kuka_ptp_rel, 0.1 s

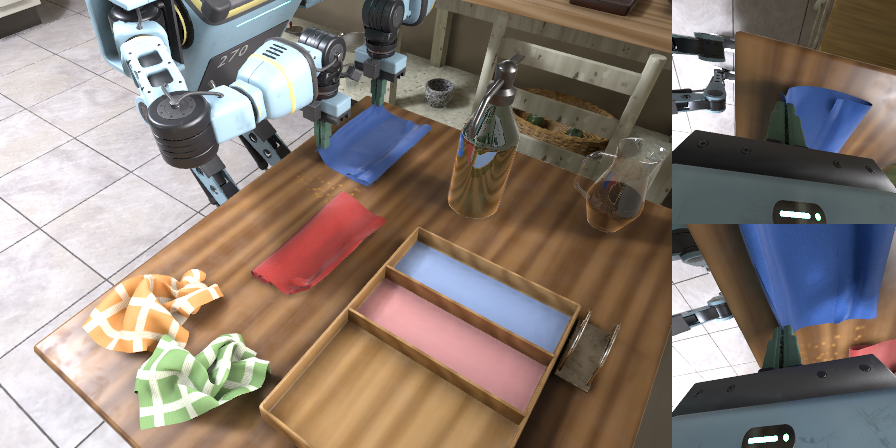R joints 119 31 -83 120 88 -96 -2, 421 -96 807, -1 -1 -100, 100 0 -1, 2. L joints 128 35 -93 122 -88 88 -3, 420 117 808, 0 1 -100, 100 0 0, 2. Torso joints 280. Base. Camera 990 -780 1446, -43 56 -71, 79 61 0

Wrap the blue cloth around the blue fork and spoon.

R: PTP_REL {A1 0.55, A2 -0.13, A3 0.54, A4 -0.84, A5 0.70, A6 -0.48, A7 -0.67}
R: GRIP(5.3)
L: PTP_REL {A1 0.50, A2 -0.22, A3 0.60, A4 -0.90, A5 0.83, A6 0.60, A7 -0.67}
L: GRIP(4.3)
